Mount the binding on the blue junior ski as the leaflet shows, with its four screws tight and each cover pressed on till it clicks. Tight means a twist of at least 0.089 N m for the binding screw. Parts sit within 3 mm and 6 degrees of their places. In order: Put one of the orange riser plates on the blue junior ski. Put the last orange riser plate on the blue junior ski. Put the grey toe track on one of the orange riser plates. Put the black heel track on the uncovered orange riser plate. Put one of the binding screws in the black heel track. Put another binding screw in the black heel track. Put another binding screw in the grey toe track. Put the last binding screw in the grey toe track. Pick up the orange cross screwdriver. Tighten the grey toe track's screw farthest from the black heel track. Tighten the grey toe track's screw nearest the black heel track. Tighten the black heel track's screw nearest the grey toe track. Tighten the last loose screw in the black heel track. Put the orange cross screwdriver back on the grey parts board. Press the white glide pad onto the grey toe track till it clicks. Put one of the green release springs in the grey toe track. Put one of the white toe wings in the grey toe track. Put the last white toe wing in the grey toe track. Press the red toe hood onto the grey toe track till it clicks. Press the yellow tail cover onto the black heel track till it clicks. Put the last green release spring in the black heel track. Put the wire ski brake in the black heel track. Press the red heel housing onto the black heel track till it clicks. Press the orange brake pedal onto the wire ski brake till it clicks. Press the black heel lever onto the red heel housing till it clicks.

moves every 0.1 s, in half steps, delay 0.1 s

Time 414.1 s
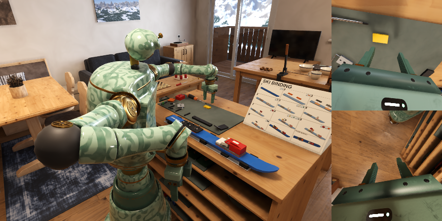C526 R502636369499600501530500595054e444559333 L572647577499600500555500417064e503591598

L501538515
L500524500
hold
hold
hold
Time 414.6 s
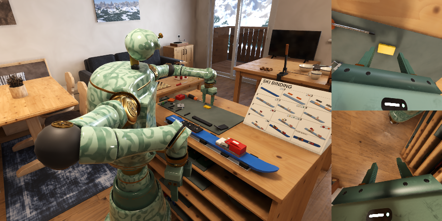C526 R502636369499600501530500595054e444559333 L572655583500600501560501420064e502593598

L496512499
L494526499
L496532499
L498528500498500500500
L500516500
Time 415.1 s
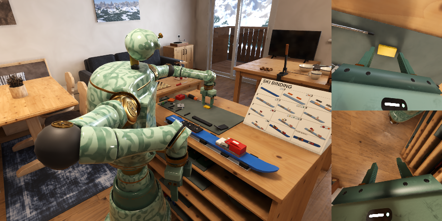C526 R502636369499600501530500595054e444559333 L571660583500600501560501420064e501594598

hold
hold
L498498500500500500460
L498498500500500500460
L500498502500500500460
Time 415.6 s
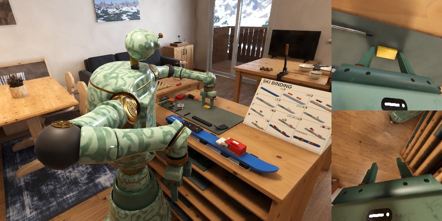C526 R502636369499600501530500595054e444559333 L571662583500600500560500420055e501595598

L500500502500500500490
L500498500500500500490
L500486500500500500490
L500472500
L498456500
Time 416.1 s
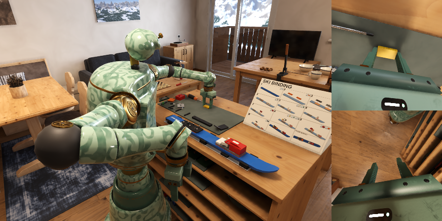C526 R502636369499600501530500595054e444559333 L571661583500600500560500420052e501595598

L498448498
L500452500
L500464500
L500482500
L500494500
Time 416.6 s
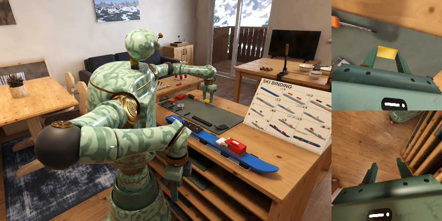C526 R502636369499600501530500595054e444559333 L571649583500600500560500420052e501591599

hold
hold
B499501505
B497504518
B493509535
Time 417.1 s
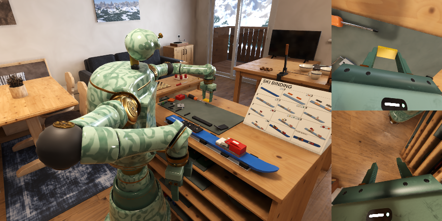C526 R503636370498600501529500596054e445559333 L570648584500600500561500421052e500591599

B490513550
B489514558
B489514559
B490513552
B492510539
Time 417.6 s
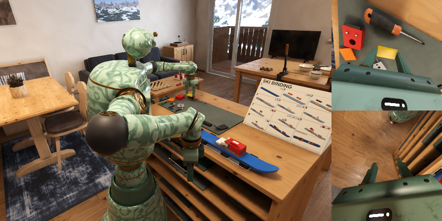C526 R516636391498600500510500600054e465559342 L540649614500600500575500434052e471591614

B495505522
L499498497502500501500
hold
L501498498
hold
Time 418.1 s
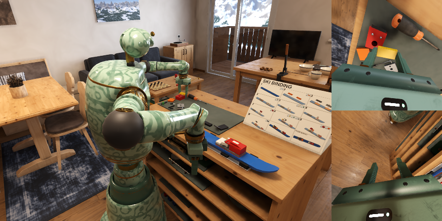C526 R519636397498600500504500600054e473559347 L530648621500600500579500439052e458591618

hold
hold
hold
hold
L498496499
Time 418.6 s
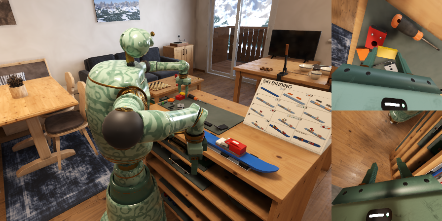C526 R519636397498600500504500600054e473559347 L531648621500600500579500439052e458591618

L499484493500504500500
L499472479500512500500
L497478449500528500500
L492490418498544499500
L490498399498554499500
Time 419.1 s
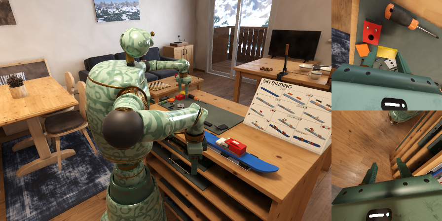C526 R519636397498600500504500600054e473559347 L530644613500600501569500427052e458590618

L491498393499556502500
L492500391499558502500
L491500393497558501500
L491500393497558501500
L492500391498560499500
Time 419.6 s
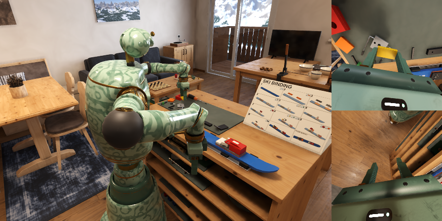C526 R519636397498600500504500600054e473559347 L528644584500600500522500402052e462593617

L492500391500560500500
L490500392499558502500
L491500393497556501500
L491500393498558499500
L492498391500558500500
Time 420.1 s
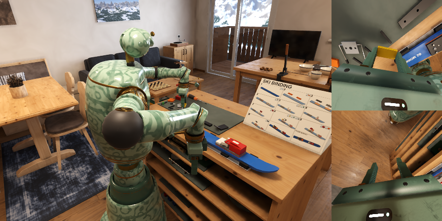C526 R519636397498600500504500600054e473559347 L526644555500600500467500406052e478601611

L491498393500556500500
L491500397499554502500
L491502406497550501500
L494506432498536499500
L497512462498522499500
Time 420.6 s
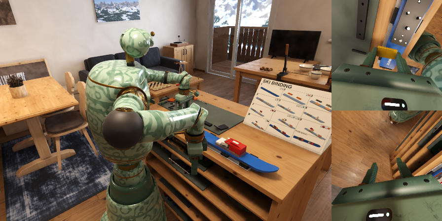C526 R519636397498600500504500600054e473559347 L523645528500600500425500434052e498606595

L499510484
hold
L498498499500500500500
hold
L498500499
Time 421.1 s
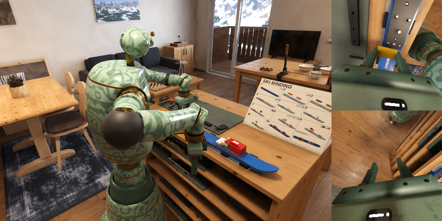C526 R519636397498600500504500600054e473559347 L523646524500600500421500439052e501608591

L497502492
L496504482
L496506473500502500500
L495510470
L496514480
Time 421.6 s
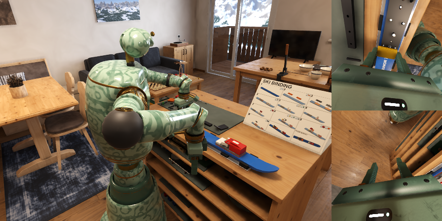C526 R519636397498600500504500600054e473559347 L522647520500600500421500439052e503609588

L497518492
hold
hold
L500500500
hold
hold
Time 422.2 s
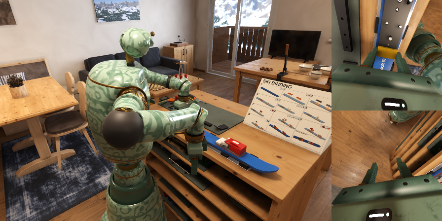C526 R519636397498600500504500600054e473559347 L522650518500600500421500439052e504612586

L500502500
L500506500
L500510500
L498510499
L498508499
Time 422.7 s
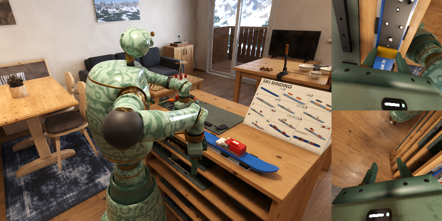C526 R519636397498600500504500600054e473559347 L522652518500600500421500439052e503613586

L497512501
L499512502e493516496
L499514502e491518496
L499518502
L499520502
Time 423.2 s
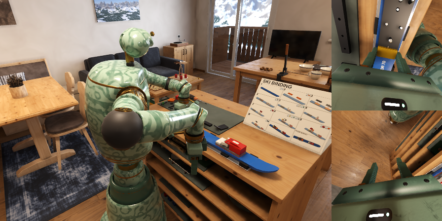C526 R519636397499600500504500600054e473559347 L522653518500600500421500439052e502615586

L502500501500500500500
L499500502
hold
hold
hold
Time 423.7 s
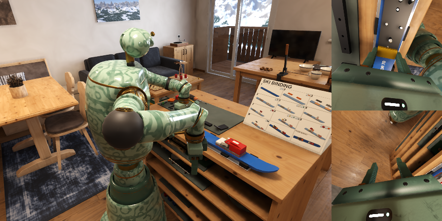C526 R519636397498600500504500600054e473559347 L522653518501600500420500439052e502615586

hold
L499500502500500500510
L497500501500500500508
hold
hold
hold
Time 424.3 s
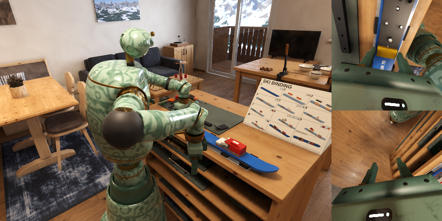C526 R519636397498600500504500600054e473559347 L522653518500600500421500439060e502615586

L500494500
L499490502
L499482502
L500472500
L497468505501496503500
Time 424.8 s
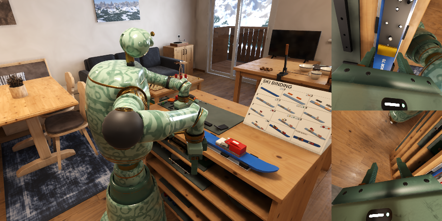C526 R519636397498600500504500600054e473559347 L522650518501600500420500439060e503613586

L493472514501492503500
L482482540500478500500
L469492570500464500500
L462496588500454500500
L459498596502448501467e409482579
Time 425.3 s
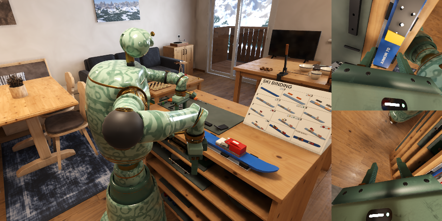C526 R519636397498600500504500600054e473559347 L518645529500600500435500424060e499606595

L458500597502446501500
L458500597502446501500
L457500599502446501500
L457500599502446501500
L458500597502448501500
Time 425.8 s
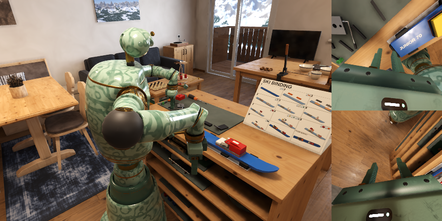C526 R519636397498600500504500600054e473559347 L506645556500600500480500402027e470597614

L460500598500448500500
L460498598500448500500
L458498597502446501500
L458498597502446501500
L458500597502448501500
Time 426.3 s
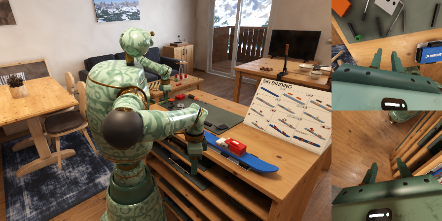C526 R519636397498600500504500600054e473559347 L495645582499600500530500405027e437575619

L462508588500452500500e436454477
L469520576501458498500
L479532550502474501500
L490538520502490501500
L498528504
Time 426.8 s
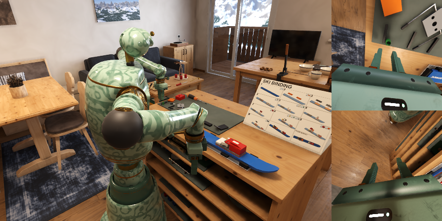C526 R519636397498600500504500600054e473559347 L487651601499600500561500421027e423564614

L498510499
hold
hold
L509504504
L518510509
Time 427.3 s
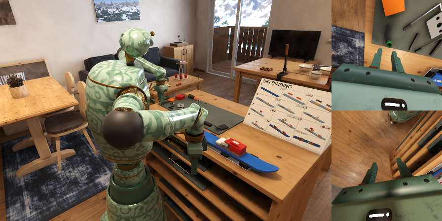C526 R519636397498600500504500600054e473559347 L487653602500600500561501421027e424565614

L520518510
L516524508
L507524504
L502520501
L497512501
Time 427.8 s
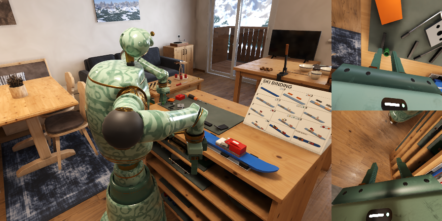C526 R519636397498600500504500600054e473559347 L491659604499600500561500421027e428569617

L500504500500500500473
L500500500
hold
hold
L500496500
L500480500
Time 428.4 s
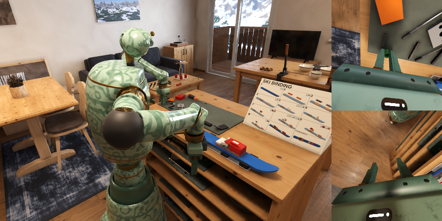C526 R519636397498600500504500600054e473559347 L491660604499600500561501421014e429570617

L500462500
L498446499
L500436496498502499500
L510440476498512499500
L518452451500526500500e509512504
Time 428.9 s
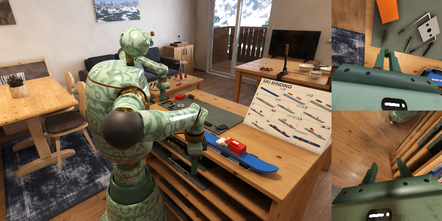C526 R519636397498600500504500600054e473559347 L491647603500600500560500420014e425565615

L529474425499538502500
L536494406499548502500
L537504400500552500500
L538502398498554499500
L536502397497554501500
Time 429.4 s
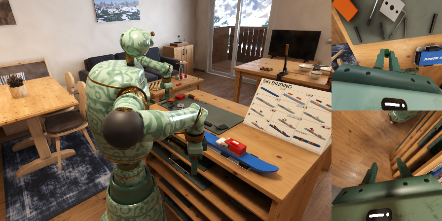C526 R519636397498600500504500600054e473559347 L500643580500600501523501403014e437575619

L538502398500552500500
L538502398500552500500e623580477
L537502400498552499500
L537502400498552499500
L535502399498552499500
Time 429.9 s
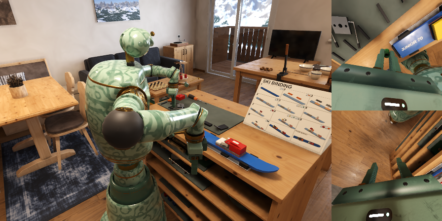C526 R519636397498600500504500600054e473559347 L510643553500600500474500404014e469597615

L538502398500552500500
L537500400498552499500
L535500403498550499500
L532502411498546499500
L524502429498536499500
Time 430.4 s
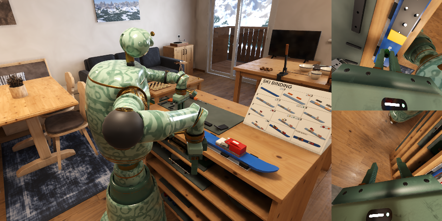C526 R519636397498600500504500600054e473559347 L520644526499600501431500427014e499606595

L517500453498524499500
L507498477498512499500
hold
hold
hold
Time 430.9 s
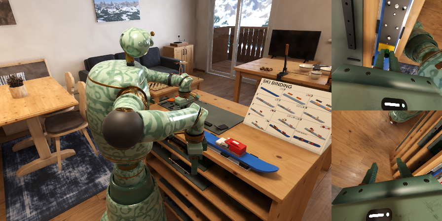C526 R519636397498600500504500600054e473559347 L523644517500600500421500439014e507607585

L505502494e503510490
L512502486
L518504478
L522504475
L518504478
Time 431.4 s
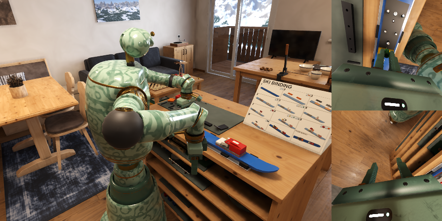C526 R519636397498600500504500600054e473559347 L526645513499600500421500439014e508609582

L513504484
L506502492
hold
hold
hold
L498502499
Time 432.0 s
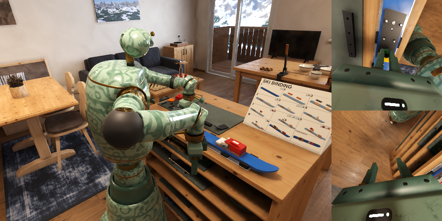C526 R519636397498600500504500600054e473559347 L529645510500600500421500439014e510610578

L498506499
L500508500
L499508502
L497508501
L500508500
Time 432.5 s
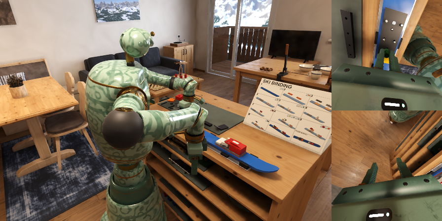C526 R519636397498600500504500600054e473559347 L528647510500600500421500439014e510611578

L500510500
L500510500
L498508499
L500508500
L500510500
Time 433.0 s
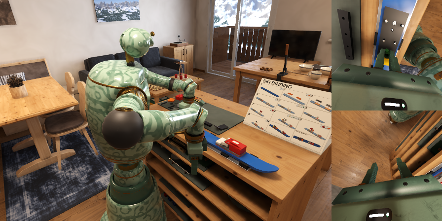C526 R519636397498600500504500600054e473559347 L528650510500600500421500439014e509613577

L500508500
L497506501
hold
hold
L500502500
L500500500500500500510
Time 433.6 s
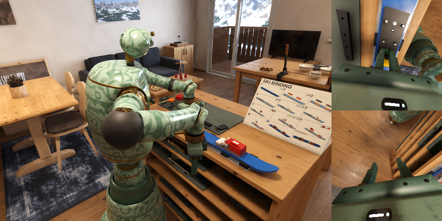C526 R519636397498600500504500600054e473559347 L529651510500600500421500439014e508615577

hold
hold
hold
L499498502
L499494502
L500486500
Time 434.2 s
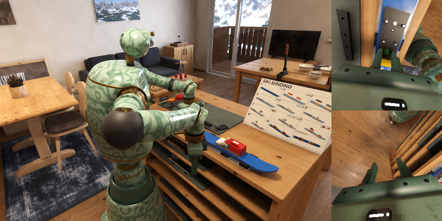C526 R519636397498600500504500600054e473559347 L529651510500600500421500439024e508615577

L500478500
L499470502500498500500
L498470508500492500500
L499474520500484500500
L497484546499462502500e481482542
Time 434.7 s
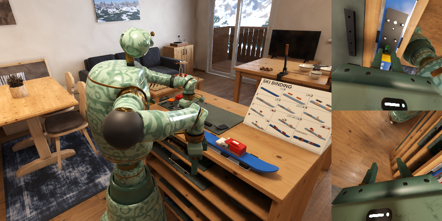C526 R519636397498600500504500600054e473559347 L529644512500600500424500435024e510609579

L494494571499440502500e461486563
L493500586500428500500e447482574
L494500593502422501537e440478575
L493500595502420501500
L493500595502420501500
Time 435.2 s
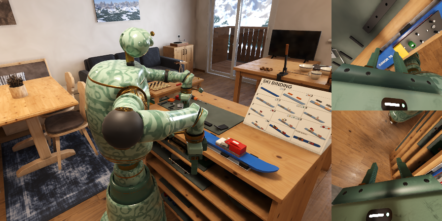C526 R519636397498600500504500600054e473559347 L527643533500600499475499403054e499604595

L494500593502420501500
L494500593500422500500
L493500595500422500500
L493500595502420501500
L494500596502420501500
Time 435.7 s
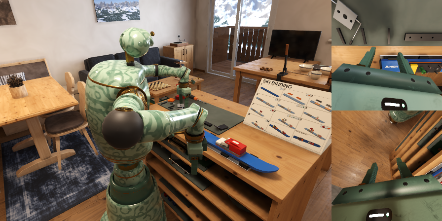C526 R519636397498600500504500600054e473559347 L526643558500600499549499413061e479596611

L494500593502422501500
L494500593502422501500
L494500593502422501500
L493506590500424500500
L494516580500434500500
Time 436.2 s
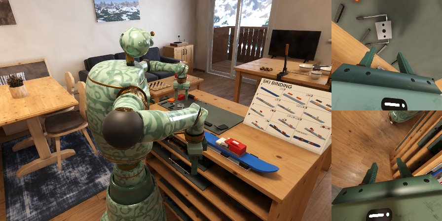C526 R519636397498600500504500600054e473559347 L524644584500600500595500470061e461589618

L495534549502460501500
L497550519502484501500
L501550503
L500538500
L498520499
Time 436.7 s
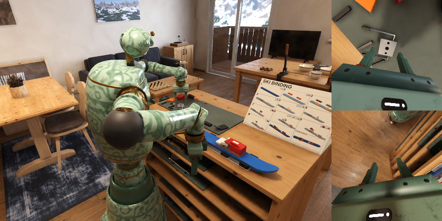C526 R519636397498600500504500600054e473559347 L523655593499600500600501496061e456589619

L498506499
hold
hold
L501512498
L503524499
L502528501
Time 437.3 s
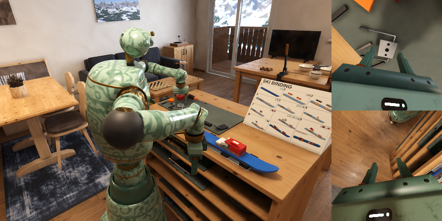C526 R519636397498600500504500600054e473559347 L523657593500600500600500495061e457590619

L499524502501500498500
L498514499
hold
hold
L500500500500500500460
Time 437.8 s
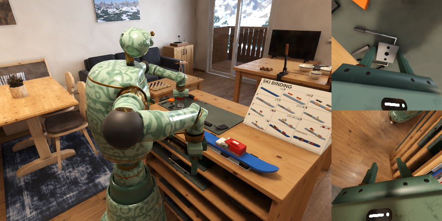C526 R519636397498600500504500600054e473559347 L524662593500600500600500495061e457592618

L499500502500500500460
L500498500500500500460
L500498500500500500490
L500496500500500500490
L500482500500500500490
L500464500
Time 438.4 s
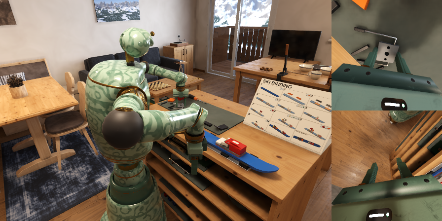C526 R519636397498600500504500600054e473559347 L524662593500600500600500495049e457592618

L498446499
L498434499
L501430489500504500500
L503436472499508502500
L506460440499514502500
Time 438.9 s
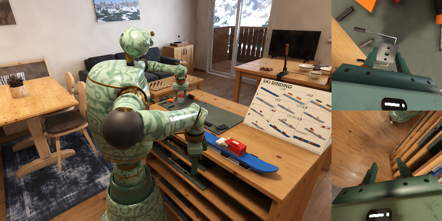C526 R519636397498600500504500600054e473559347 L524648592501600500600499494049e456588619

L509486411500522500500
L510500395500526500500
L509500393500528500500
L508500394500528500500
L510500395499526502500
